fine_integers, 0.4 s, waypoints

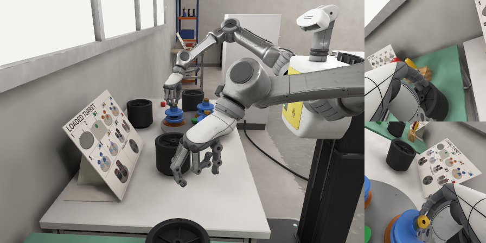R 633 -202 154, 0 0 -100, 52 85 0, 24, tips 15 30 134, 26 69 135, 7 70 135, -11 46 60. L 502 550 235, 0 0 -100, -84 -54 0, 71, tips 12 -8 134, 26 -94 135, 7 -94 136, -11 -44 71. Base. Camera 503 1058 568, 7 -92 -38, -100 -7 0
63293,-20168,15362,8479,30244,-18,2363,1513,2966,13399,2578,6893,13509,684,7005,13462,-1065,4617,6027,50219,54961,23467,-27579,15024,18,7061,1153,-753,13391,2598,-9434,13514,695,-9435,13562,-1065,-4388,7079,0,0,0

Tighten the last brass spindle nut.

63367,-20275,15386,6130,30814,-40,2530,1512,2858,13402,2527,6949,13528,684,7162,13472,-1061,4538,6087,50229,54999,23443,-27576,15021,19,7090,1136,-760,13385,2597,-9451,13514,691,-9436,13549,-1067,-4397,7023,3,3,1
